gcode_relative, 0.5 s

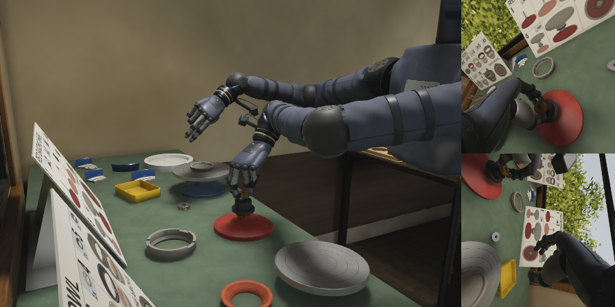R 620 -338 208, 65 -13 -75, 28 96 7, 44, tips 15 17 124, 24 76 125, 6 76 125, -10 41 65, -22 39 59. L 500 -106 100, 1 0 -100, -79 -61 -1, 22, tips 14 -27 124, 24 -64 125, 6 -64 125, -10 -41 57, -21 -41 52. Base. Camera 644 800 434, -12 -96 -24, -99 12 0

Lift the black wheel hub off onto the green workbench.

T1 G91 G1 X0.0 Y0.0 Z0.0 A0.0 B0.0 C0.0 S55.2
T1 M100 (thumb) -0.1 -6.4 0.4
T1 M100 (index) -1.0 5.3 0.1
T1 M100 (middle) 0.0 6.2 0.1
T2 G91 G1 X0.1 Y-0.7 Z4.2 A0.0 B0.0 C0.0 S6.6
T2 M100 (thumb) 1.1 -0.2 0.0
T2 M100 (middle) 0.5 -0.3 1.3
T2 M100 (ring) -0.6 -2.6 -1.3
T2 M100 (little) -0.3 -0.9 -1.0
